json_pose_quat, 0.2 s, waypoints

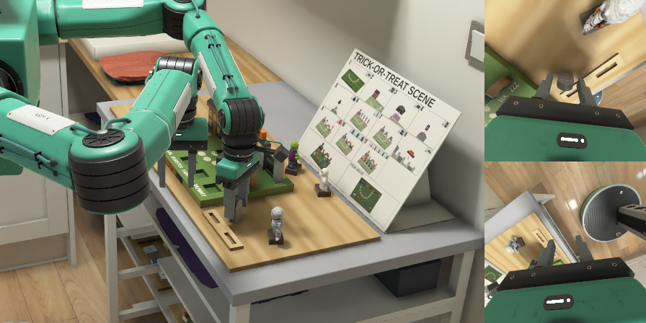R 418 -232 981, 1 0 -100, -100 7 -1, 42. L 557 -109 845, 0 0 -100, -59 -81 0, 50. Base. Camera 294 -1576 1709, 16 88 -45, 99 -16 5
{"right": {"position": [0.418, -0.232, 0.981], "rotation": [0.003, -0.680, 0.733, 0.000], "gripper": 0.042}, "left": {"position": [0.557, -0.109, 0.845], "rotation": [0.001, 0.950, -0.312, 0.000], "gripper": 0.050}, "base": [0.000, 0.000, 0.000]}

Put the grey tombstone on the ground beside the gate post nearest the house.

{"left": {"position": [0.557, -0.110, 0.844], "rotation": [0.001, 0.950, -0.312, 0.001]}}
